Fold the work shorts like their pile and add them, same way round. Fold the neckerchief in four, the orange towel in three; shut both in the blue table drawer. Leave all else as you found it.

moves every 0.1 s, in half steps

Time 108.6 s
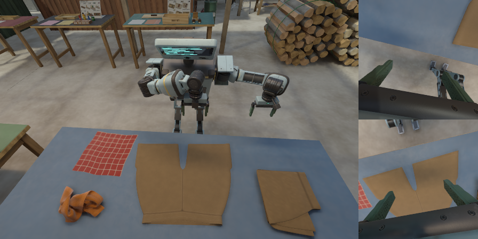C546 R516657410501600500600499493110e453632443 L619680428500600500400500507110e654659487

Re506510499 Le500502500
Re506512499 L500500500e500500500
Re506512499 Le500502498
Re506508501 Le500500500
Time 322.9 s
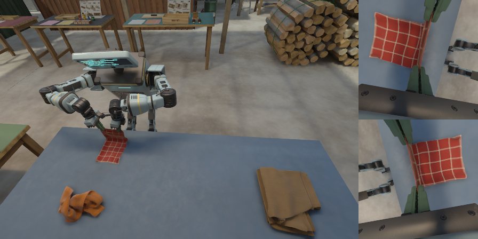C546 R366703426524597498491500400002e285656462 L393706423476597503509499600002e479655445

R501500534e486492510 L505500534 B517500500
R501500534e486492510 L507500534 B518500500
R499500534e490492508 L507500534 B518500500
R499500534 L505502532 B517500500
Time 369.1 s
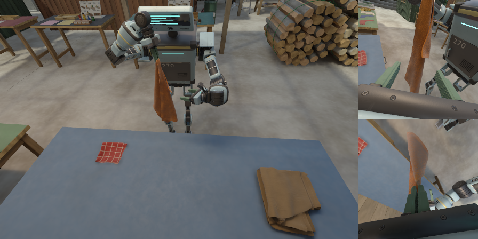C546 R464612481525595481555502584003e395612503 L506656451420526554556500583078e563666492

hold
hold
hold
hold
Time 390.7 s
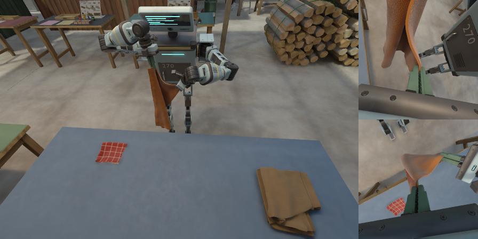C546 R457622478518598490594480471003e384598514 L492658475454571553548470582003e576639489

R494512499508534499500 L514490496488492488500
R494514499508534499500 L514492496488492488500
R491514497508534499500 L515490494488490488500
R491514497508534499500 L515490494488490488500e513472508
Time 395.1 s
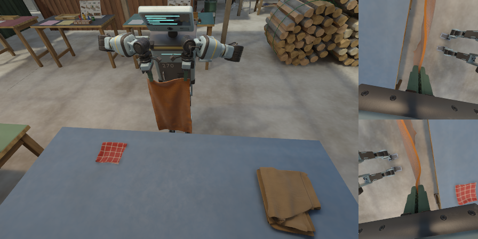C546 R452642474510599499493500400003e382599515 L505642471489599500507501600003e579612494

hold
hold
hold
hold
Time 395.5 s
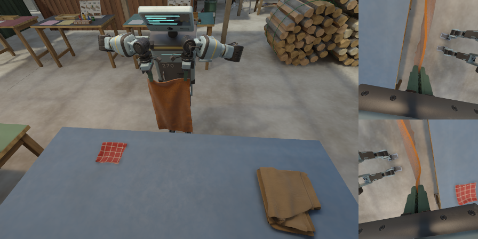C546 R452642474510599499493500400003e382599515 L505642471489599500507501600003e579612494

hold
hold
hold
hold
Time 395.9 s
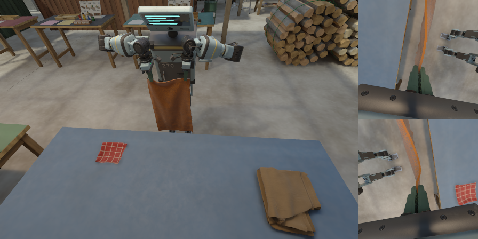C546 R452642474510599499493500400003e382599515 L505642471489599500507501600003e579612494

hold
hold
hold
hold
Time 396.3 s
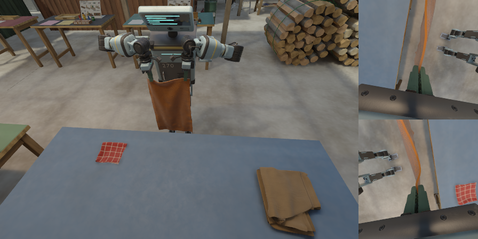C546 R452642474510599499493500400003e382599515 L505642471489599500507501600003e579612494

hold
hold
hold
hold
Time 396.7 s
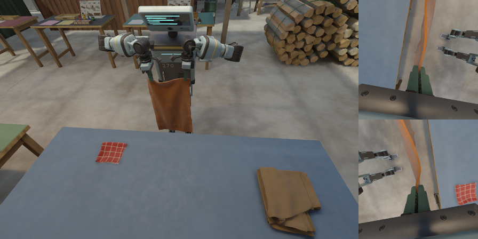C546 R452642474510599499493500400003e382599515 L505642471489599500507501600003e579612494

hold
hold
hold
hold
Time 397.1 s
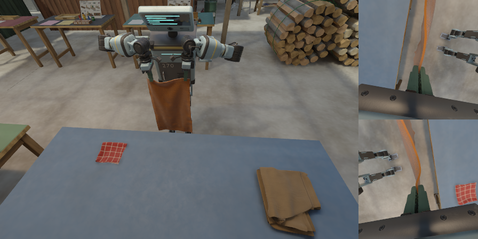C546 R452642474510599499493500400003e382599515 L505642471489599500507501600003e579612494

hold
R502504500 L500504498
R502518498502500500500e495538482 L500518498502500500500e496536484
R500534498e492574471 L500534498e490570473
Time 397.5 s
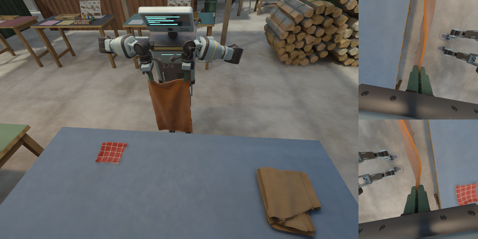C546 R452645474510599500493501400003e382602514 L505645471489599501508499600003e579614493

R497550496e491594465 L499548496e487590468
R500548498500500500500e494588471 L498548498e490588473
R500548502e496582474 L498548502e491580477
R500546502e497576478 L500546502e491574481
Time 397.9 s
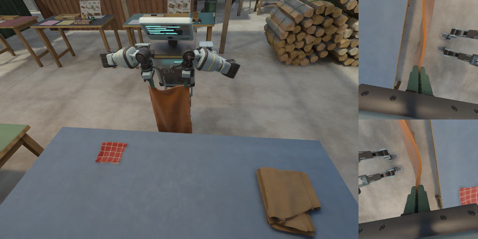C546 R452656474510599501493502400003e380621507 L505657470489599502508499600003e577634487

R500536500e500560484 L500536500e492558485
R502534500e500556486 L500534500e492552487
R500536502e502560486 L500534500e492554487
R500540502e502564486 L500538500e494556489
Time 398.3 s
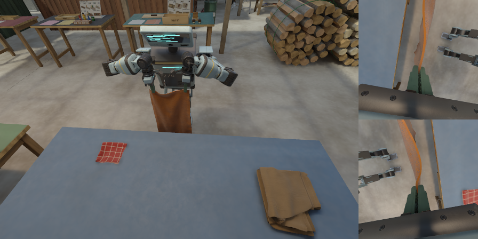C546 R452663474510599501493501400003e380635503 L505664470489599502508499600003e575647484

R500540502e502564486 L500540500e497552490
R502540500e504566485 L500540500498500500500e499546492
R502538500498500500500e504566485 L500538502e501542494
R500530502e506560485 L500530502e501536494
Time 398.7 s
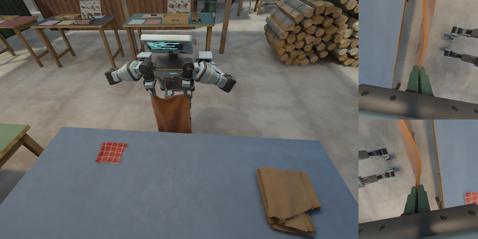C546 R452673474510599500493501400003e381649500 L505674470489599501508500600003e574657482

R500518502e506544489 L500518502498498500500e497524496
R500506500e503524493 Le498510498
R500500500e500510498
Re502506498 L500502500
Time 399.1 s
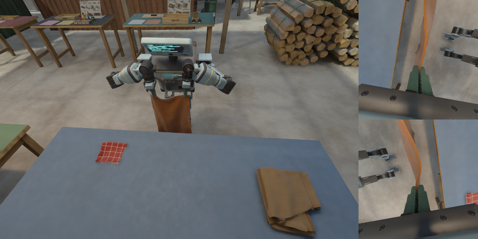C546 R452674474510599500493500400003e382655498 L505675471489599500507501600003e574660482

hold
hold
hold
hold
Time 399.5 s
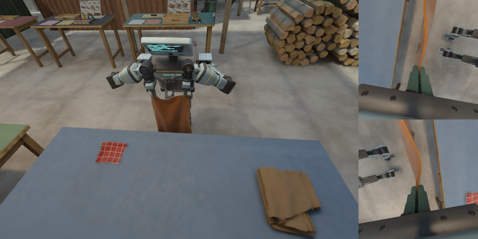C546 R452674474510600500493500400003e383656498 L505675471489599500507500600003e574660482

hold
B502500500
B510500500
B524500500
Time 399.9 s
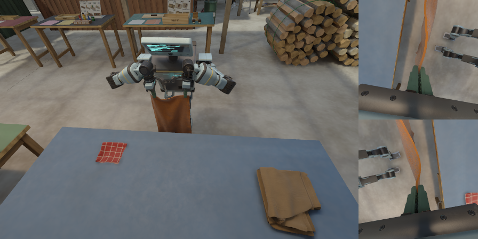C546 R452674473510600499493500400003e383656496 L505674469489599500507501600003e574660480

B538500500
B549501500
B556501500
B560501500
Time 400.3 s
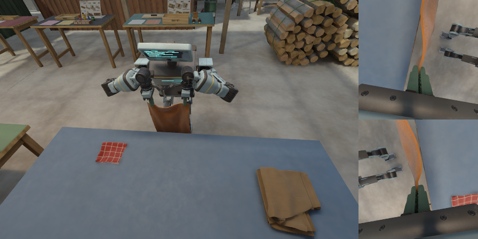C546 R450674453510600500493500400003e381656477 L504675449489599500507500600003e573660460

B558501500
B553500500
B544500500
B532500500
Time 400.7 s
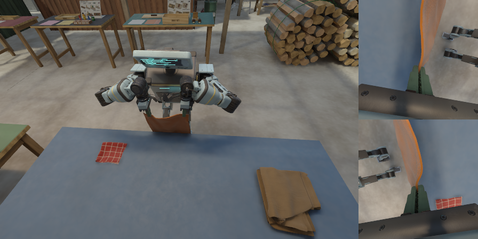C546 R449675429510599500493501400003e380656453 L502675425489599501507500600003e571660437

B518501500
hold
hold
hold
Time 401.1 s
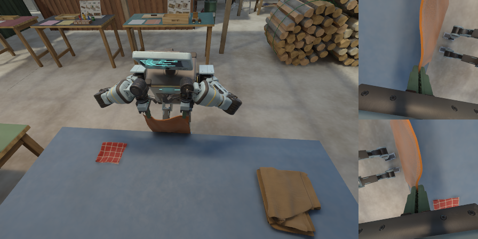C546 R449674425510600500493501400003e380656449 L502675421489599500507500600003e571660432

hold
hold
hold
hold
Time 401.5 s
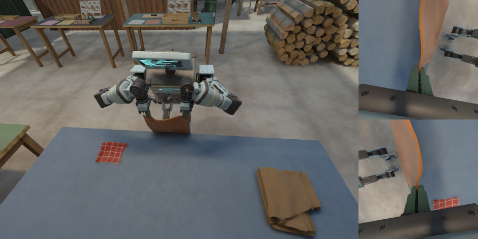C546 R449674425510600500493501400003e380656449 L502675421489599500507500600003e571660433

hold
hold
hold
hold
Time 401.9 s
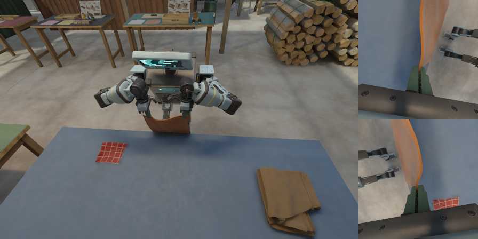C546 R449674425510600500493501400003e380656449 L502675421489599500507500600003e571660433

E500501
E505515
E512537
E518555
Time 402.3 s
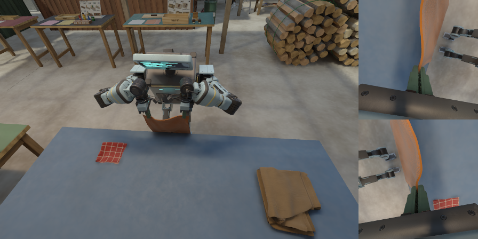C546 R449674425510600500493501400003e380656449 L502675421489599500507500600003e571660433

E517553
E511535
hold
hold
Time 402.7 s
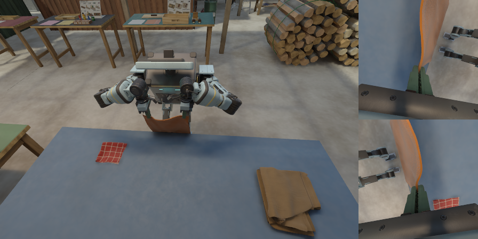C546 R449674425510600500493501400003e380656449 L502675421489599500507500600003e571660433

hold
hold
hold
hold
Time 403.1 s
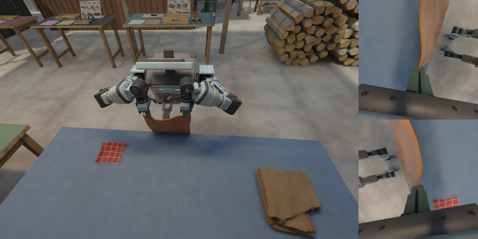C546 R449674425510600500493501400003e380656449 L502675421489599500507500600003e571660433

hold
hold
hold
hold
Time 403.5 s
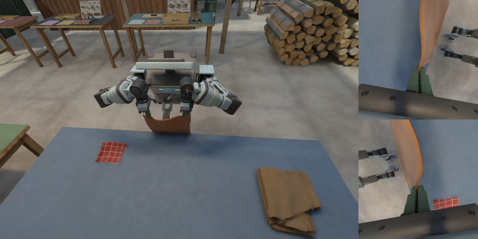C546 R449674425510600500493501400003e380656449 L502675421489599500507500600003e571660433

hold
hold
hold
hold
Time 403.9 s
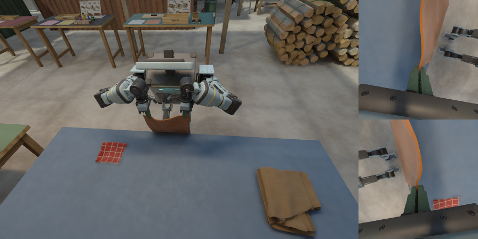C546 R449674425510600500493501400003e380656449 L502675421489599500507500600003e571660433

hold
hold
hold
hold
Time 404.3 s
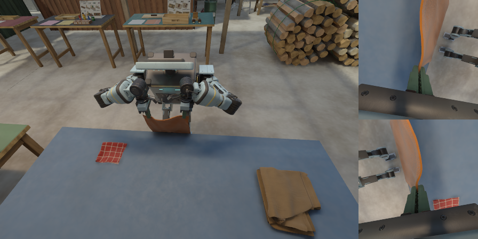C546 R449674425510600500493501400003e380656449 L502675421489599500507500600003e571660433

hold
hold
hold
hold
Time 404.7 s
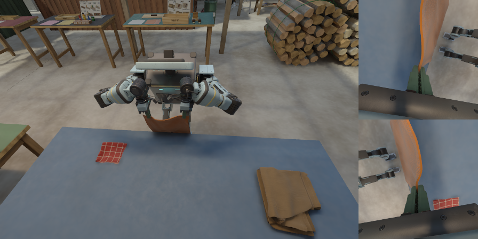C546 R449674425510600500493501400003e380656449 L502675421489599500507500600003e571660433

hold
hold
hold
hold
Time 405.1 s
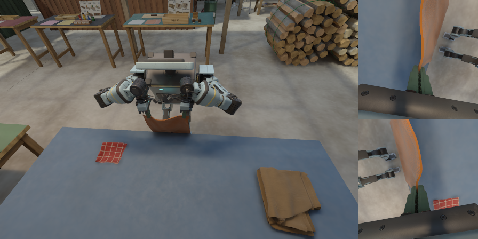C546 R449674425510600500493501400003e380656449 L502675421489599500507500600003e571660433

hold
hold
hold
hold
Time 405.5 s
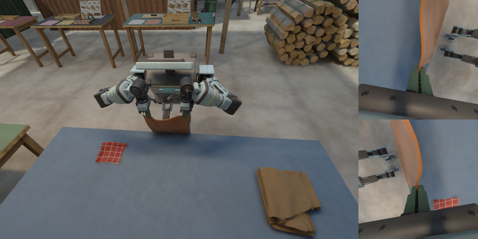C546 R449674425510600500493501400003e380656449 L502675421489599500507500600003e571660433

hold
hold
hold
hold
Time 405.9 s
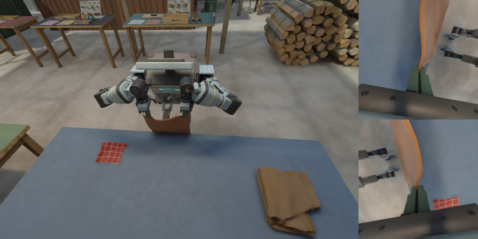C546 R449674425510600500493501400003e380656449 L502675421489599500507500600003e571660433

hold
hold
hold
hold
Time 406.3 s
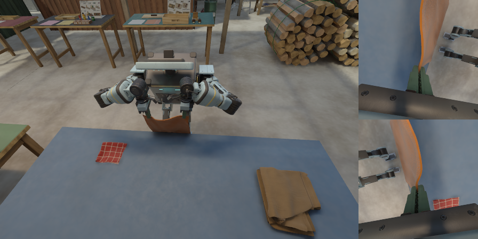C546 R449674425510600500493501400003e380656449 L502675421489599500507500600003e571660433

hold
hold
hold
R499496488498500500500 L499498488498500500500
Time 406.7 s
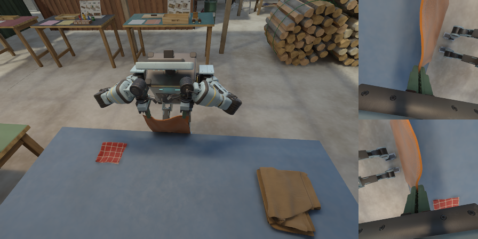C546 R449674425510600500493500400003e380656449 L502675421489599500507501600003e571660433

R498492476496500500500e500484504 L498496476496500500500e502486504
R497490462494500500500e500472506 L497496462494500500500e506472506
R494488450490500501500e501466508 L496494450490500501500e502466506
R494488446490500501500e505466508 L496492446490498501500e502470504
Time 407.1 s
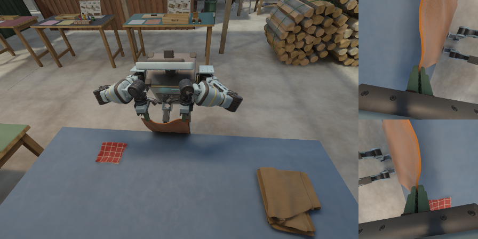C546 R448672416510599494493495400003e380651450 L502674412489599495507505600003e571656433

R496486446488500501500e507464508 L496490446490498501500e500464506
R496490446490500501500e508470505 L496494446490500501500e501464508
R496490444490500501500e512480501 L496494446490500501500e496470506
R496492444488500501500 L496494444490500501500e492474505
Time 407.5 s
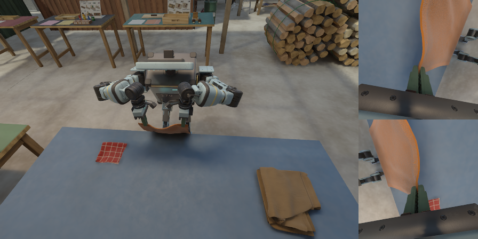C546 R447670404509599487493488401003e382644450 L501673400489599489507512599003e571648435

R496494444490500501500 L496494444488500501500e488482501
R496494444490500501500 L494494444488500501500e488492499
R496494444490500501500 L494494446490500501500
R496494446490500501500 L496494444490500501500
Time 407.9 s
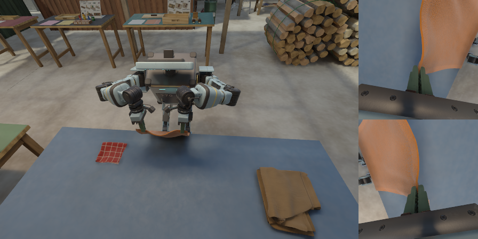C546 R446668393509598481493482402003e386644449 L500671390488598482507519598003e567646434

R496498446490500501500 L496496444490500501500
R496498444490500501500 L494494446490500501500
R496498446490500501500 L494494448490500501500
R497498456492500501500 L497496456492500501500
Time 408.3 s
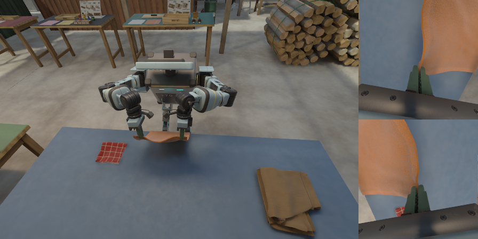C546 R445668381508596475493475403003e391644446 L499671378488596476507525597003e562646433

R498498470494500500500 L498498468494500500500
R501498484 L499498484
hold
hold
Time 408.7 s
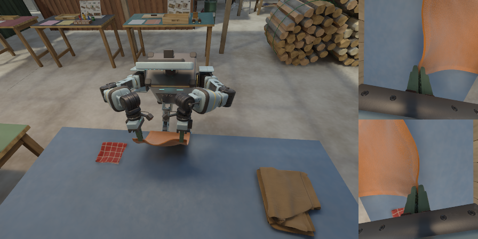C546 R445668377508596472493473404003e393644446 L499671373488596474507527596003e560646433

hold
L500500500
hold
hold
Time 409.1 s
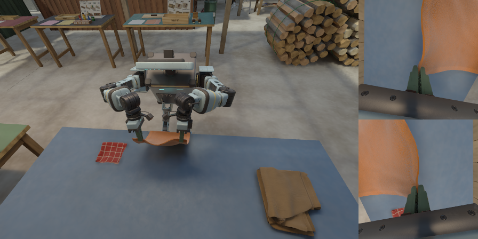C546 R445668377508596472493473404003e393644446 L499671373488596474507527596003e560646433

R500500502 L498500502
hold
hold
hold
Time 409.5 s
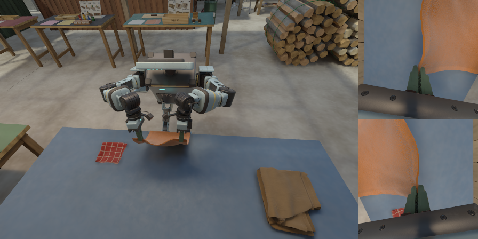C546 R445668377508596472493473404003e393644446 L499671374488596474507527596003e560646433

hold
hold
hold
hold
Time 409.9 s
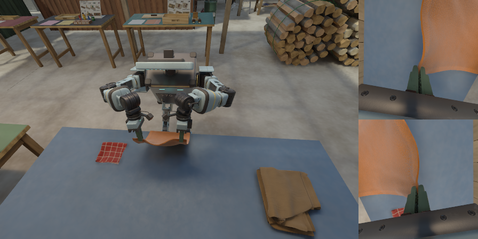C546 R445668377508596472493473404003e393644446 L499671374488596474507527596003e560646433

hold
hold
hold
hold
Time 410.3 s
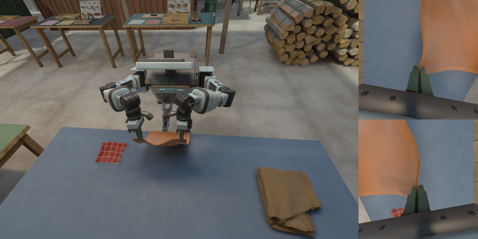C546 R445668377508596472493473404003e393644446 L499671374488596474507527596003e560646433

hold
hold
hold
hold
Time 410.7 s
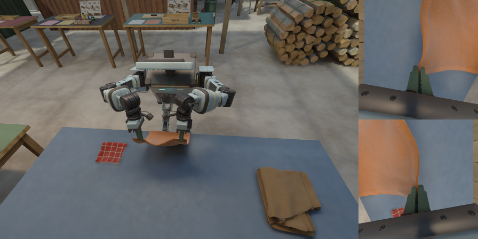C546 R445668377508596472493473404003e393644446 L499671374488596474507527596003e560646433

hold
hold
hold
hold
hold
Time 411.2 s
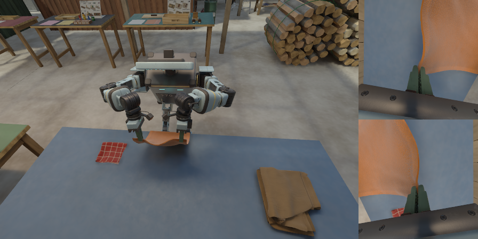C546 R445668377508596472493473404003e393644446 L499671374488596474507527596003e560646433

R500496498498500500500 L500496496498500502500
R500494494 L499494492
R499492488498500500500 L501492490496500500500
R499490486496500500500 L499490488
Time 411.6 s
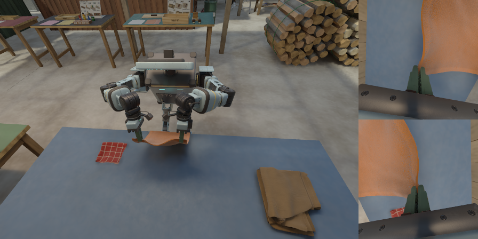C546 R445667376508595471493471404003e394643446 L499669372488595472507529596003e560645433

R499488486 L499488484496500500500
R497488486496500500500 L499486484494500500500
R499488484496500500500 L499486486
R499488486496500498500 L499488486496500500500
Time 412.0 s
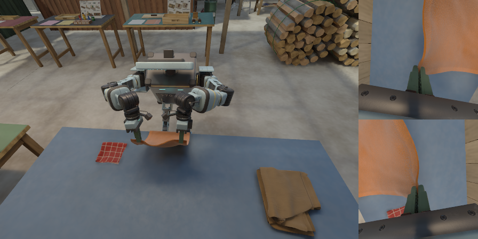C546 R445664372508594468493469405003e396642445 L499667369487594470507531595003e558644433

R499492488 L499492488496500500500
R497494490498500500500 L499494490
hold
L500498500498500502500
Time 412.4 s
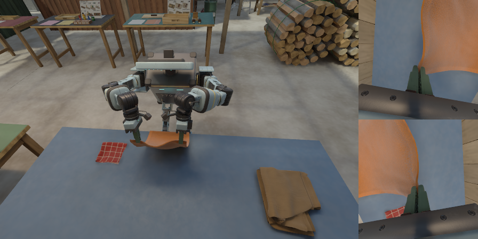C546 R444663371509594467493468406003e397641445 L498666367487594468507533594003e556643433

hold
hold
hold
hold
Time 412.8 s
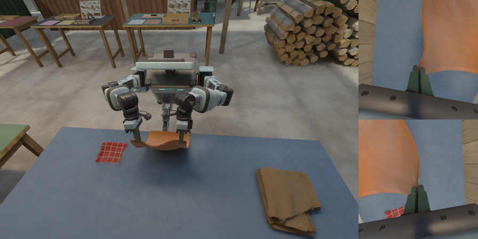C546 R444663371508594467493468406003e397641445 L499665367486594468506533594003e557644433

hold
hold
hold
hold
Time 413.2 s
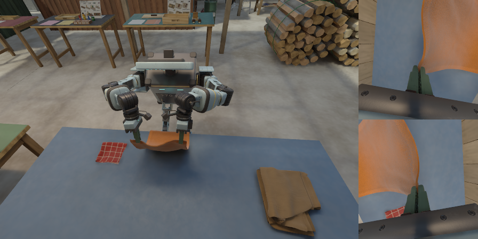C546 R444663371508594467493468406003e397641445 L499665367486594468506533594003e557644433

hold
hold
hold
hold
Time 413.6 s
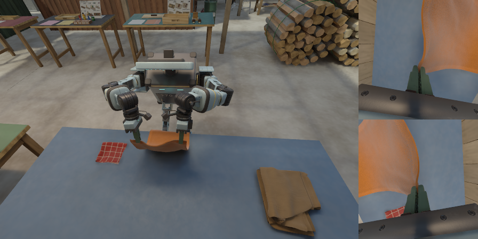C546 R444663371508594467493468406003e397641445 L499665367486594468506533594003e557644433

hold
hold
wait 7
R500498498 L500500498
R502496496498500500500 L500498496
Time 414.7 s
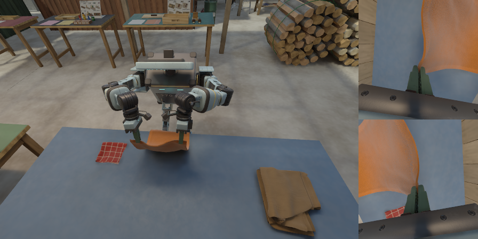C546 R444663371508594467493467406003e397641445 L499665367486594468506533594003e557644433

R502496494 L500496494498500498500
R500494494496500500500 L499494492
R500494494 L499496492
R500496496 L498496496
